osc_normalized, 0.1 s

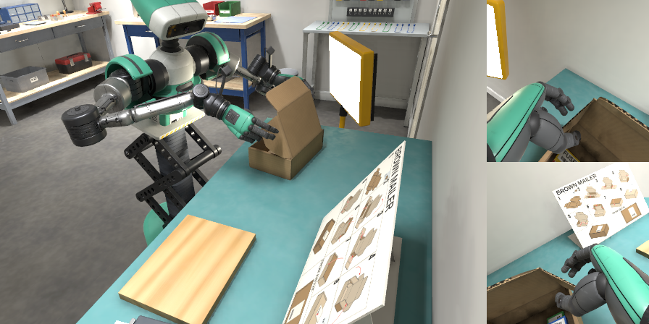R 594 -135 168, 47 68 -57, 83 -55 2, 34, tips 15 22 124, 24 71 126, 6 71 125, -10 40 66, -21 39 59. L 575 117 162, 68 -46 -57, -56 -83 0, 34, tips 15 -22 125, 24 -71 125, 6 -71 125, -10 -40 66, -21 -39 59. Base. Camera 1082 -893 616, -52 67 -53, 81 59 -5

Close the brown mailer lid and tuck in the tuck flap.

[0.000, 0.000, 0.000, 0.000, 0.000, 0.000, 0.33, 0.000, 0.012, 0.000, -0.002, -0.021, -0.001, 0.000, -0.016, 0.000, 0.000, 0.000, 0.000, 0.000, 0.000, 0.000, 0.000, 0.000, 0.000, 0.000, 0.000, 0.000, 0.34, 0.000, -0.022, 0.004, 0.000, 0.013, 0.000, 0.000, 0.011, 0.002, 0.000, 0.000, 0.000, 0.000, 0.000, 0.000, 0.000, 0.000, 0.000]
